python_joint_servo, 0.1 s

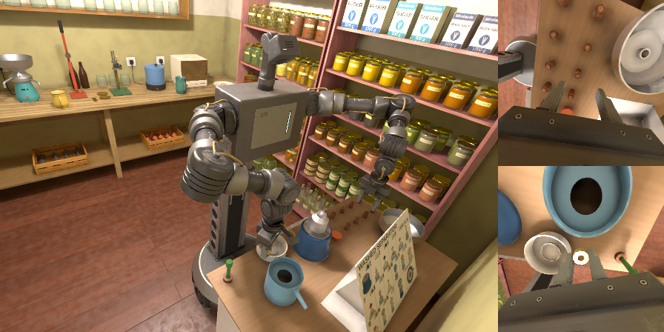R joints 99 34 -115 122 -69 -4 -26, 433 -231 967, 0 0 -100, 38 -93 0, 27. L joints 102 41 -116 112 -70 2 75, 480 294 986, 0 0 -100, 100 9 0, 58. Torso joints 813. Base. Camera 817 -680 1685, -64 54 -55, 59 80 11
right.servo_j([1.734, 0.587, -2.014, 2.132, -1.197, -0.067, -0.457])
right.gripper.move(0.027)
left.servo_j([1.785, 0.710, -2.026, 1.957, -1.221, 0.037, 1.309])
left.gripper.move(0.058)
torso.move(0.813)
base.move(0.000, 0.000, 0.000)

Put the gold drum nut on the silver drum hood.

right.servo_j([1.824, 0.542, -1.999, 2.160, -1.207, 0.020, -0.781])
right.gripper.move(0.022)
left.servo_j([1.784, 0.710, -2.027, 1.957, -1.220, 0.035, 1.309])
torso.move(0.814)
